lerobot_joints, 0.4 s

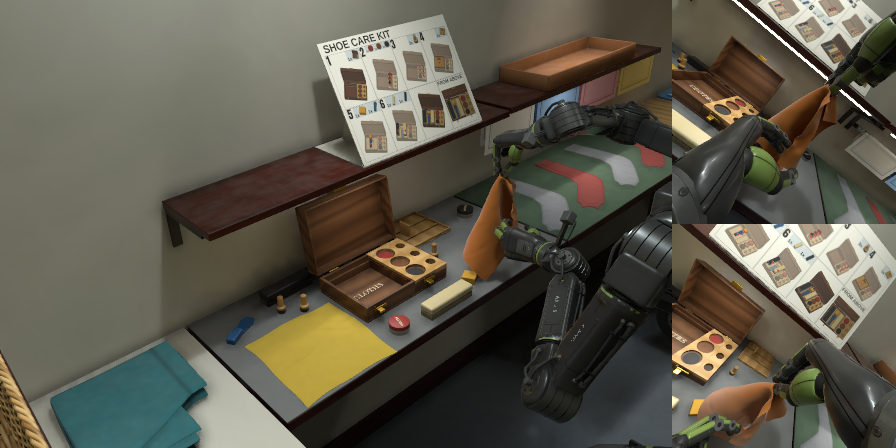R joints 94 11 -72 104 45 -104 79, 500 37 289, 26 0 -97, 97 2 26, 0, tips 15 37 126, 23 49 125, 7 47 125, -10 43 56, -22 42 51. L joints 13 30 -49 135 -29 -58 132, 440 32 156, 58 -78 -22, -81 -58 -9, 30, tips 15 -24 124, 24 -70 126, 6 -70 125, -10 -40 66, -22 -39 60. Torso joints 376. Base. Camera -309 1176 913, 69 -54 -48, -64 -77 -6
{"right_j1.pos": 94.1, "right_j2.pos": 10.8, "right_j3.pos": -72.2, "right_j4.pos": 104.3, "right_j5.pos": 44.6, "right_j6.pos": -104.1, "right_j7.pos": 78.9, "right_grip.pos": 0, "right_thumb_x.pos": 15.5, "right_thumb_y.pos": 37.0, "right_thumb_z.pos": 125.6, "right_index_x.pos": 23.3, "right_index_y.pos": 48.6, "right_index_z.pos": 125.2, "right_middle_x.pos": 7.3, "right_middle_y.pos": 46.6, "right_middle_z.pos": 125.2, "right_ring_x.pos": -10.3, "right_ring_y.pos": 43.1, "right_ring_z.pos": 56.1, "right_little_x.pos": -21.9, "right_little_y.pos": 41.8, "right_little_z.pos": 50.9, "left_j1.pos": 12.9, "left_j2.pos": 30.4, "left_j3.pos": -48.6, "left_j4.pos": 135.1, "left_j5.pos": -29.0, "left_j6.pos": -57.7, "left_j7.pos": 131.8, "left_grip.pos": 32, "left_thumb_x.pos": 15.1, "left_thumb_y.pos": -24.3, "left_thumb_z.pos": 124.3, "left_index_x.pos": 23.6, "left_index_y.pos": -69.8, "left_index_z.pos": 125.8, "left_middle_x.pos": 6.3, "left_middle_y.pos": -69.5, "left_middle_z.pos": 124.9, "left_ring_x.pos": -10.1, "left_ring_y.pos": -40.2, "left_ring_z.pos": 66.2, "left_little_x.pos": -21.6, "left_little_y.pos": -39.2, "left_little_z.pos": 59.6, "t1.pos": 375.7, "forward.pos": 0.0, "left.pos": 0.0, "turn_left.pos": 0.0}

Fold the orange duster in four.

{"right_j1.pos": 94.1, "right_j2.pos": 10.8, "right_j3.pos": -72.2, "right_j4.pos": 104.3, "right_j5.pos": 44.6, "right_j6.pos": -104.1, "right_j7.pos": 78.9, "right_grip.pos": 0, "right_thumb_x.pos": 16.7, "right_thumb_y.pos": 59.0, "right_thumb_z.pos": 117.7, "right_index_x.pos": 20.7, "right_index_y.pos": 39.9, "right_index_z.pos": 121.9, "right_middle_x.pos": 5.5, "right_middle_y.pos": 38.1, "right_middle_z.pos": 120.9, "right_ring_x.pos": -10.4, "right_ring_y.pos": 43.3, "right_ring_z.pos": 56.0, "right_little_x.pos": -21.5, "right_little_y.pos": 41.8, "right_little_z.pos": 51.0, "left_j1.pos": 13.2, "left_j2.pos": 28.6, "left_j3.pos": -49.3, "left_j4.pos": 134.2, "left_j5.pos": -29.7, "left_j6.pos": -58.1, "left_j7.pos": 131.1, "left_grip.pos": 32, "left_thumb_x.pos": 15.0, "left_thumb_y.pos": -24.2, "left_thumb_z.pos": 124.3, "left_index_x.pos": 23.6, "left_index_y.pos": -70.0, "left_index_z.pos": 125.2, "left_middle_x.pos": 6.3, "left_middle_y.pos": -70.0, "left_middle_z.pos": 125.3, "left_ring_x.pos": -10.1, "left_ring_y.pos": -40.0, "left_ring_z.pos": 66.8, "left_little_x.pos": -21.5, "left_little_y.pos": -39.0, "left_little_z.pos": 60.1, "t1.pos": 375.7, "forward.pos": 0.1, "left.pos": 0.0, "turn_left.pos": 0.0}
